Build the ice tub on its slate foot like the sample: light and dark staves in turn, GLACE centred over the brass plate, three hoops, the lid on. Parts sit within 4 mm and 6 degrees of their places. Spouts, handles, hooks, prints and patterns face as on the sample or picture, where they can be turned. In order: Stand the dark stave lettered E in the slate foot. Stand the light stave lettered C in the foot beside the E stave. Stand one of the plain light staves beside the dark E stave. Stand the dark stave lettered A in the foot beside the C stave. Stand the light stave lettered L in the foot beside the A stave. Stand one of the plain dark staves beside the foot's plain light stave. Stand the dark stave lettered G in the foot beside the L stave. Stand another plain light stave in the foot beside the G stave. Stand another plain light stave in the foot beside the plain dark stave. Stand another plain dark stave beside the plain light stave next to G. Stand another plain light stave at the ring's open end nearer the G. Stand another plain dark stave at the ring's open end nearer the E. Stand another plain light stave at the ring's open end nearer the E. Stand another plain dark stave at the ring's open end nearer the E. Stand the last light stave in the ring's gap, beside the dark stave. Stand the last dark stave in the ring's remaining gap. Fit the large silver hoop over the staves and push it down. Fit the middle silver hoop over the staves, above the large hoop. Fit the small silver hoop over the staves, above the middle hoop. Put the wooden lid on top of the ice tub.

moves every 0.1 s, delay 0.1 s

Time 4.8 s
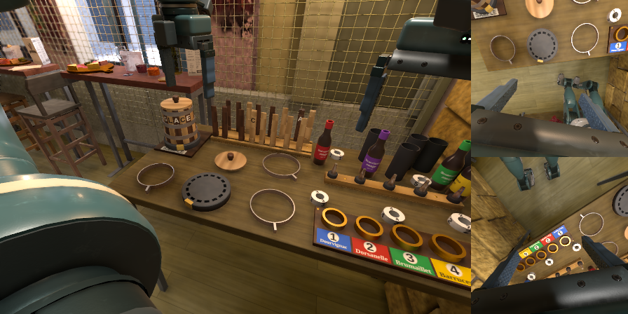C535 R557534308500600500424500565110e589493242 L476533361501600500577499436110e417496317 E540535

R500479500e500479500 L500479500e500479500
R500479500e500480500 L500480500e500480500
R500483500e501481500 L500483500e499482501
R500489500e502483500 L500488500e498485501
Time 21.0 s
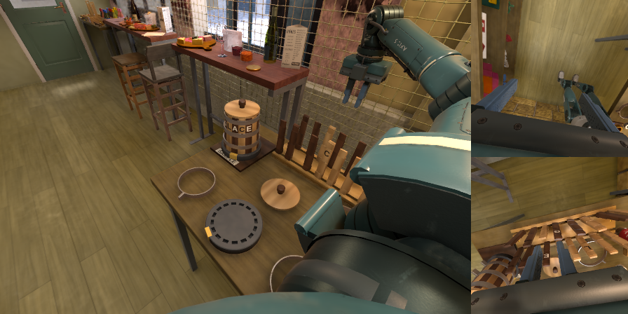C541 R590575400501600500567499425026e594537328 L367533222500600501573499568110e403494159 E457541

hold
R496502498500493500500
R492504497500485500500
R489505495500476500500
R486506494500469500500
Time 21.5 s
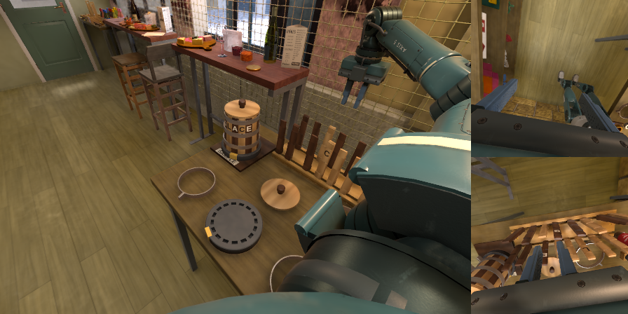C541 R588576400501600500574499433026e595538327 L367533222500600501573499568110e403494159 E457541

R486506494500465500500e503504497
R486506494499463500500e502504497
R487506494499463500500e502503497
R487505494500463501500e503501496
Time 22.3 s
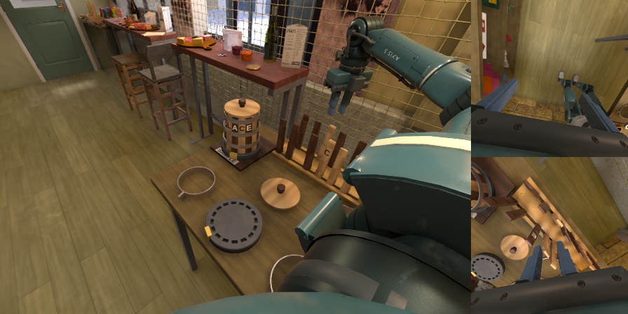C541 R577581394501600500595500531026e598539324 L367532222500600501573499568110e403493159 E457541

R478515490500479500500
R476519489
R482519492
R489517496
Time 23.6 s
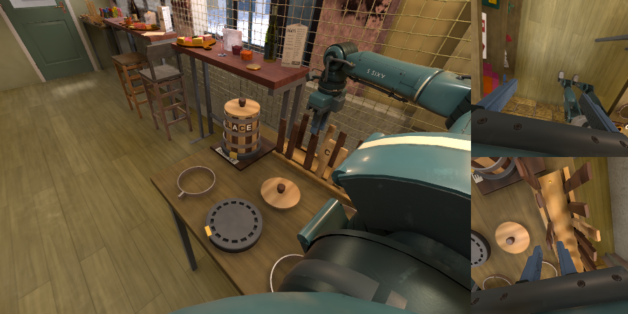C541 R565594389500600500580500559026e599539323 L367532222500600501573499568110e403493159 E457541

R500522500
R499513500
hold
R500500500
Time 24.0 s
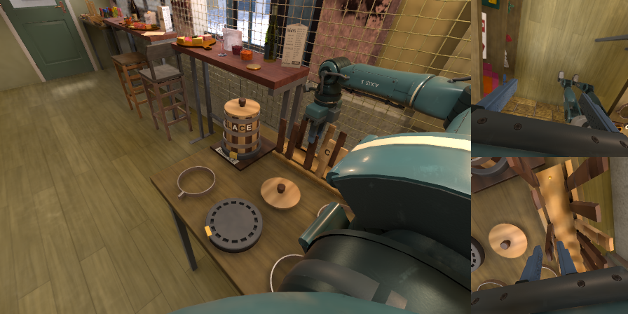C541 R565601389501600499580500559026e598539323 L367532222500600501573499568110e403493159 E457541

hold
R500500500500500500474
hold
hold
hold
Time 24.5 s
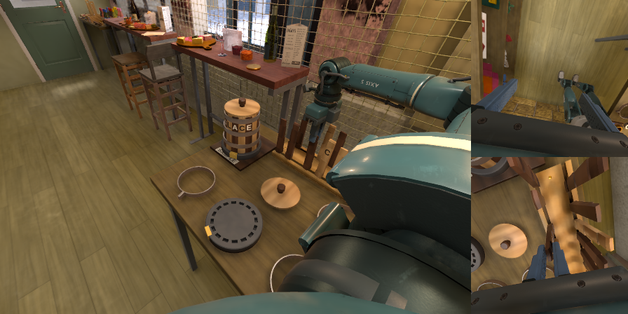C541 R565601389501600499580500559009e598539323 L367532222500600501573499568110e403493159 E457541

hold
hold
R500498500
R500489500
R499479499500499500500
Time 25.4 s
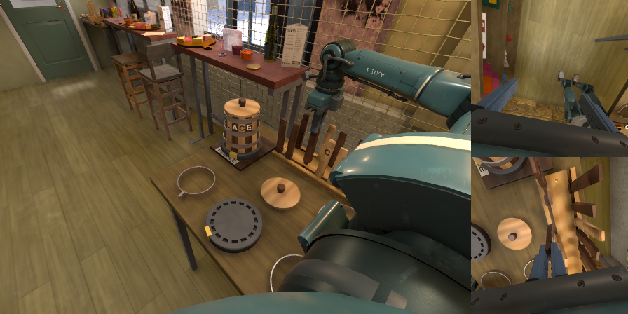C541 R562589386501600499574500567007e599538322 L367532222500600501573499568110e403493159 E457541

R474499473500461500500
R475500475500460500500
R477500476500460500500e501502499
R479501477499461500500e500503500
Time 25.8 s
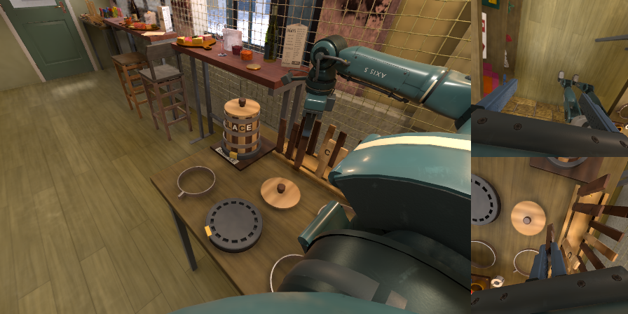C541 R551587375501600501529499596007e601538320 L367532222500600501573499568110e403493159 E457541

R480500479500461500500e499502501
R480500480500460500500e498500502
R480500480500460500500e498499503
R481500480500460499500e497499504
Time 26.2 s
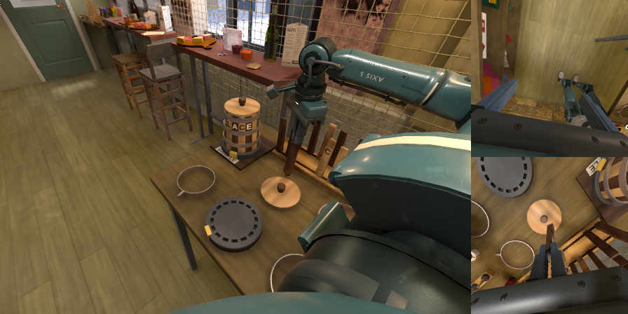C541 R542586366500600501471499596007e601538320 L367531222500600501573499568110e403493159 E457541

R481500481500461499500e496499505
R481500481500461500500e496499506
R481500481499460500500e495499506
R481500481499460500500e494499508
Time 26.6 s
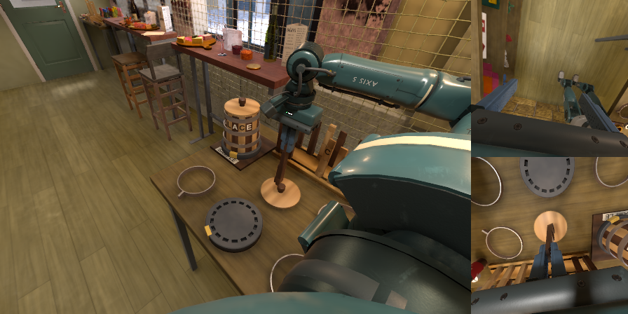C541 R533586358500600501422500563007e599538322 L367531222500600501573499568110e403493159 E457541

R480500481500460500500e492499509
R480500482500461500500e491499510
R480500481500460500500
R479500480500460500500
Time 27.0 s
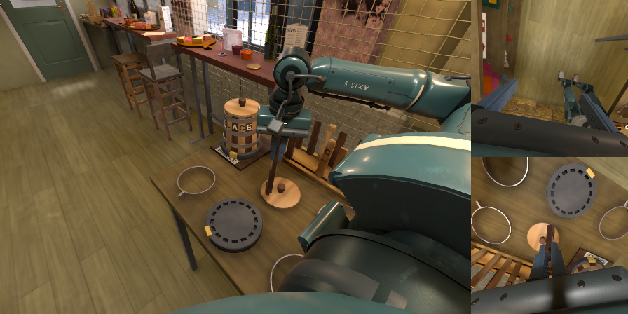C541 R525587350500600500400500509007e596538326 L367532222500600501573499568110e403493159 E457541

R478500479500460500500
R477500479500461500500
R475500478500460499500
R474500476500460499500e476495519 Le500500499
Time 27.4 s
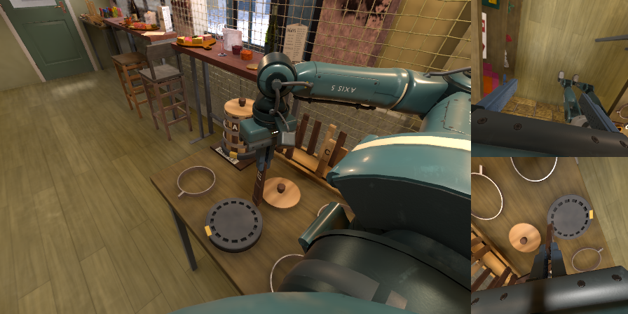C541 R516587341500600500412500452007e590538332 L367532222500600501573499568110e403493159 E457541

R472501473500461500500e472494520
R469503471500463500500e467495522
R471508471499475500500e463497520
R474512474499487500500
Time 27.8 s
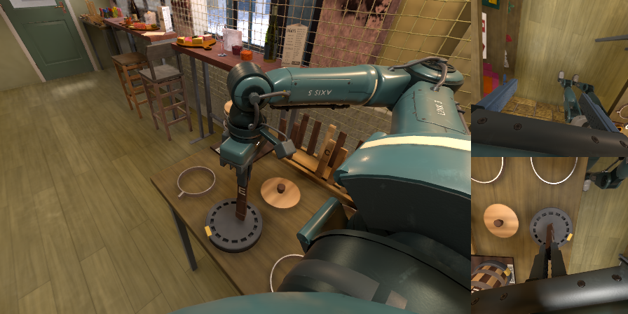C541 R504588330500600500454500411007e578536341 L367532222500600501573499568110e403493159 E457541

R483515482
R492515491
R498510497
hold
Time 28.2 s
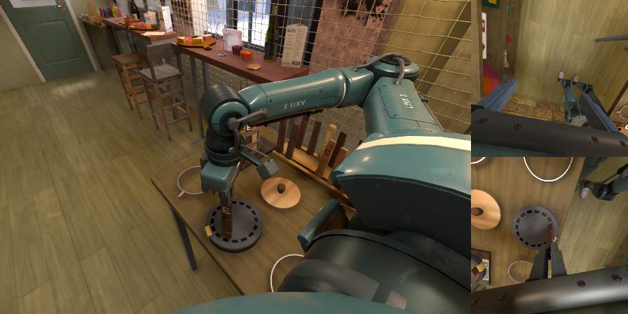C541 R496593322501600499464500407007e567537346 L367532222500600501573499568110e403493159 E457541

hold
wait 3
R499499501
hold
hold
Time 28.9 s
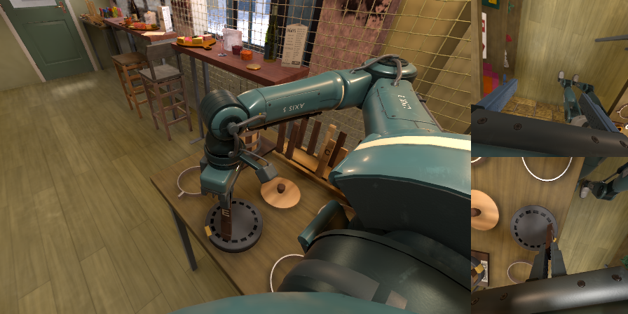C541 R496594321500600499464499407007e567537346 L367532222500600501573499568110e403493159 E457541

hold
R499500499
R497501498
R497503499
R499505500
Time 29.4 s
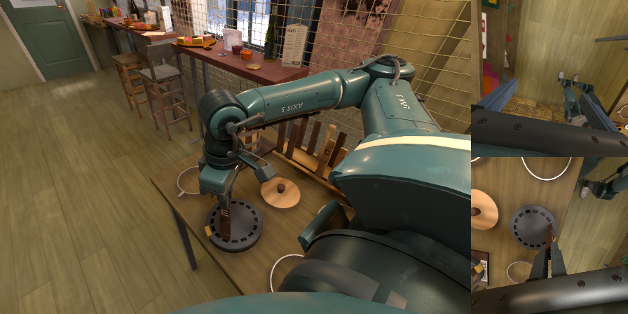C541 R495594321500600499464500407007e566537346 L367532222500600501573499568110e403493159 E457541

R500505500
R500506500
R500507500
R500507500
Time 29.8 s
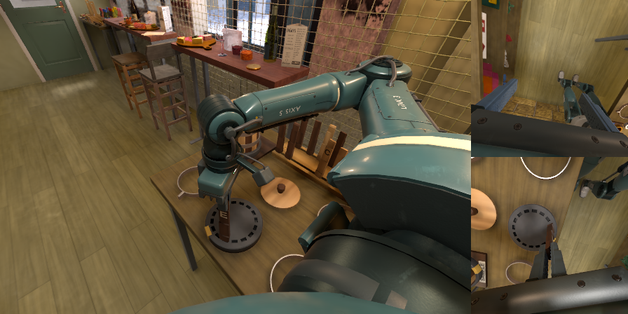C541 R495596321500600499464499407007e565538346 L367532222500600501573499568110e403493159 E457541

R500505500
R500504500
hold
hold
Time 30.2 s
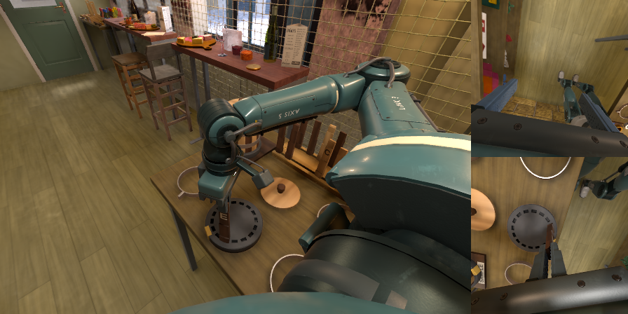C541 R495598321500600499464500407007e565538347 L367532222500600501573499568110e403493159 E457541

R500506500
R500509500
R500510500
R500510500
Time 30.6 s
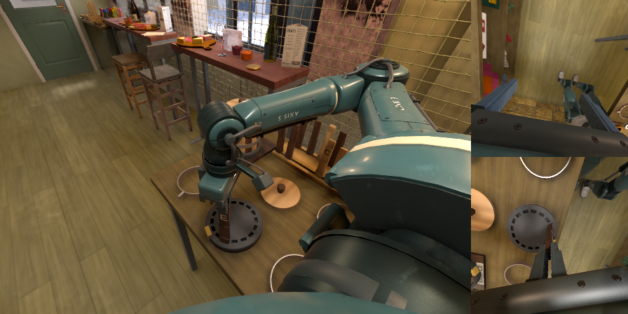C541 R495599321500600500464500407007e565539347 L367532222500600501573499568110e403493159 E457541

R500511500
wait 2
R500513500
R500514500
hold
R501514500
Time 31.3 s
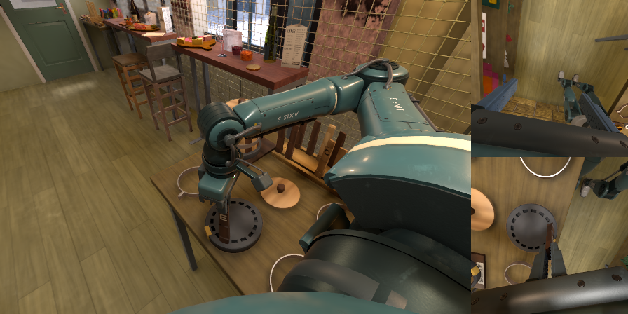C541 R494599322500600500464500407007e565539347 L367532222500600501573499568110e403493159 E457541

hold
R501514500
R501513500
R501507500
R501502500499500499519
R501500500
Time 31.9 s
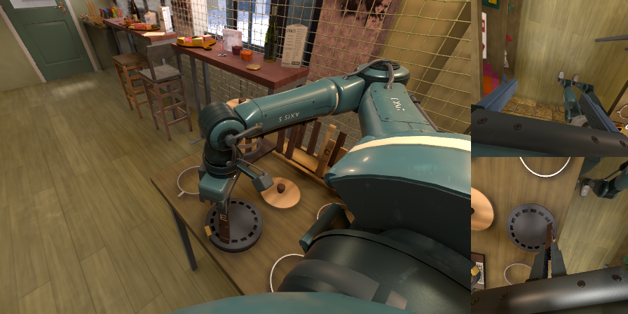C541 R495599321499600500464500407008e565539347 L367532222500600501573499568110e403493159 E457541

hold
hold
hold
hold
R500488500
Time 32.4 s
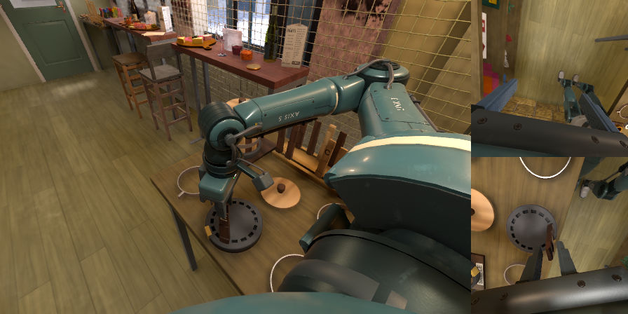C541 R495599321500600499464499407026e565539346 L367532222500600501573499568110e403493159 E457541

R503476501500502500500
R513470510500511500500
R525471518500521500500
R532480523500531500500
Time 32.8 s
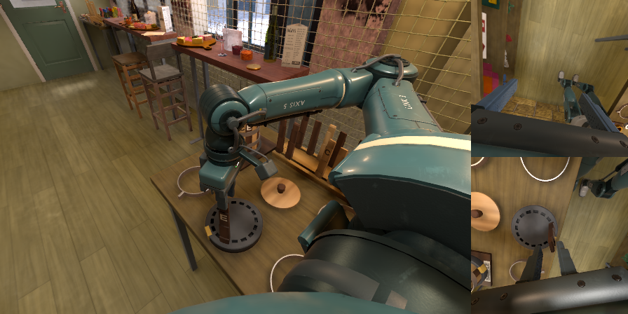C541 R497591323500600499458499409026e569536345 L367532222500600501573499568110e403493159 E457541

R533490524500536500500
R531496524500539499500
R529499522500539499500
R528501521500539499500
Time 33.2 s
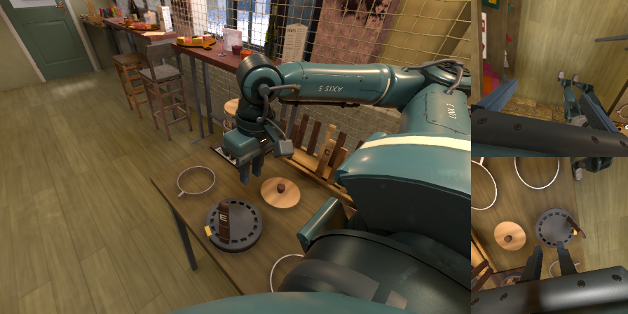C541 R510584333500600499419499441026e585537336 L367532222500600501573499568110e403493159 E457541

R527501519500538500500
R525500519500538500500
R525501519500539500500
R524501518500539500500
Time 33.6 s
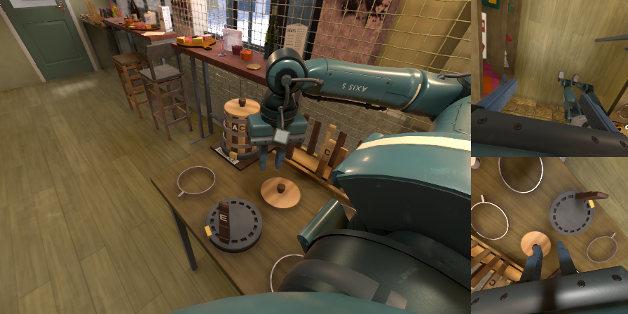C541 R522585341500600499400500495026e595538327 L367532222500600501573499568110e403493159 E457541

R524501517500539500500e512505485 Le500500500
R524500518500539500500
R524500518500538500500
R524501518500539499500
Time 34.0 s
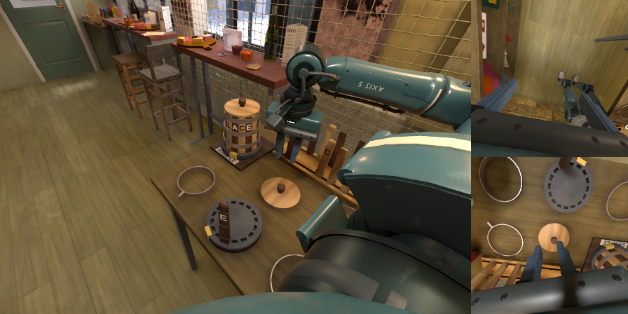C541 R532585349500600499414500551026e601539320 L367532222500600501573499568110e403493159 E457541

R523501517500539499500
R523501517501538500500
R525501518501539500500e505504490
R525501518500539500500
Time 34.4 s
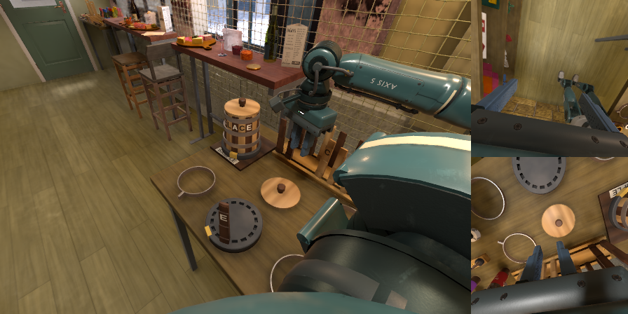C541 R543585356500600499456501590026e604539315 L367532222500600501573499568110e403493159 E457541

R525500519500538500500
R526501519500538500500
R527501520500539500500
R529502521500539500500e500503498
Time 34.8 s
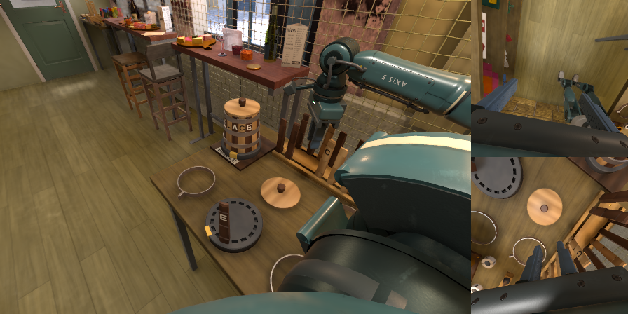C541 R554585364500600499513501599026e606540312 L367532222500600501573499568110e403493159 E457541

R530503523500538499500
R533508525500539499500
R533513525500536500500
R528522520501524500500
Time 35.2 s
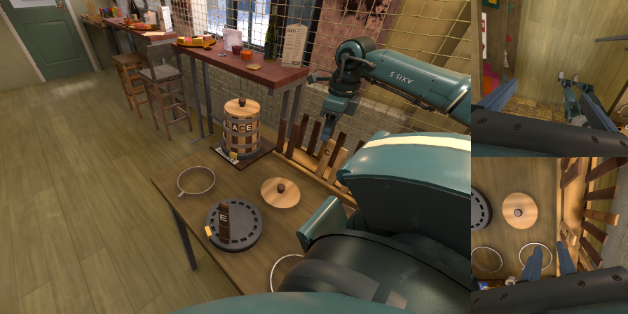C541 R567587374500600499566501575026e606540312 L367532222500600501573499568110e403493159 E457541

R519528514501510499500
R509528508
R503523503
R500513500
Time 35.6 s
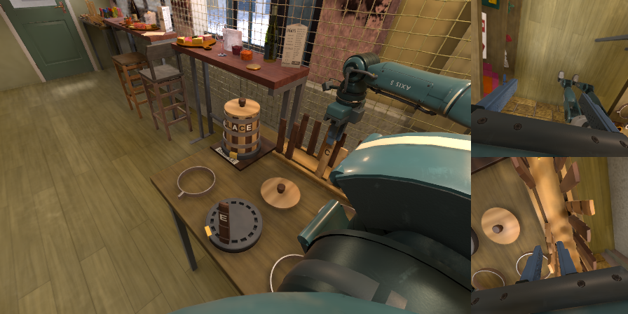C541 R576598381501600499581500559026e606539313 L367532222500600501573499568110e403493159 E457541

hold
hold
hold
R500500500500500500474
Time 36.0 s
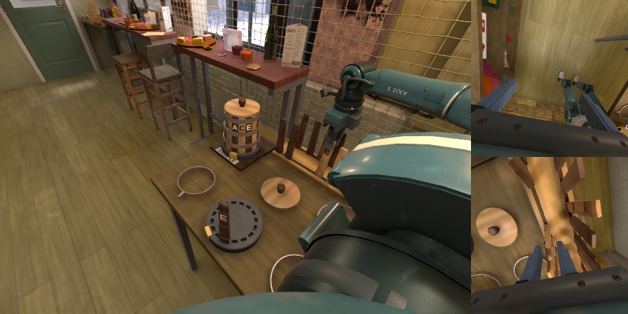C541 R576601381501600499581500559026e606539313 L367532222500600501573499568110e403493159 E457541

hold
hold
hold
hold
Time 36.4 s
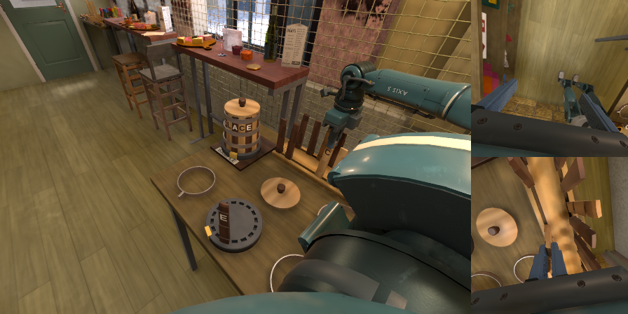C541 R576601381501600499581500559008e606539313 L367532222500600501573499568110e403493159 E457541

hold
R500498501
R500490500e500504499
R499480499
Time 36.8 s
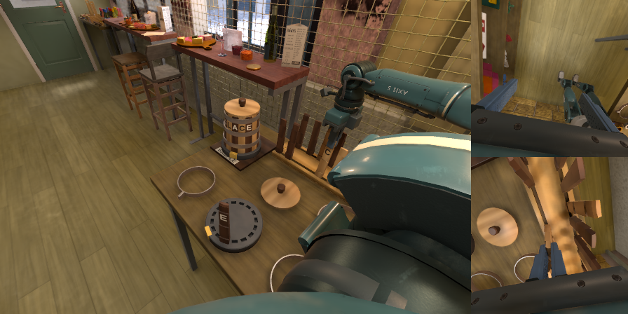C541 R576601381500600499581500559007e606539313 L367532222500600501573499568110e403493159 E457541

R491470495
R480466490500499500500
R464476483500498500500
R451489477500498500500
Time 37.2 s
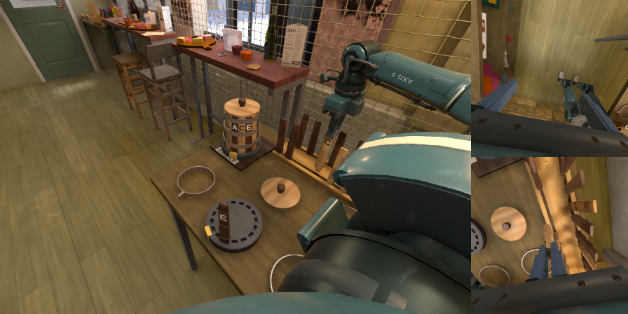C541 R570588378501600500580500560007e606540313 L367532222500600501573499568110e403493159 E457541

R446498474499497500500
R445501473499497501500
R445502474499496501500
R444502474500496500500
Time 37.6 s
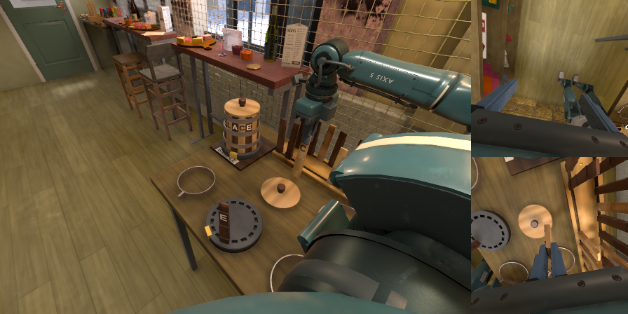C541 R547587367501600499578500563007e603539317 L367532222500600501573499568110e403493159 E457541

R444502473500496500500
R445502473499496501500
R445501474499496501500
R445501474500496500500e464496531
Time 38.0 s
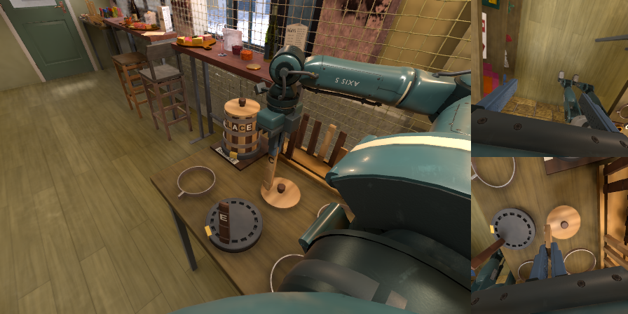C541 R523588355501600499574500568007e594538328 L367532222500600501573499568110e403493159 E457541

R445501473500497500500e459494531 Le500498499
R446502471500497501500e456494528
R450504466500497501500e454497525
R458507463500498500500e457497520
